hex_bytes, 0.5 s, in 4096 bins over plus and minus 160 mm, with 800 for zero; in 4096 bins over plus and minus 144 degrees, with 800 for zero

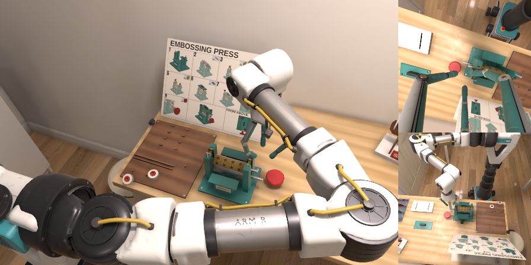R 114 770 590, -1 100 0, -81 0 59, 40, tips 0 -26 200, 23 14 200, -23 13 199. Base. Camera 936, -7 75 66, 100 9 0

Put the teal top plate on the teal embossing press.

3AC3D59B78047FF9DEC50800800800800800800800800800800800800
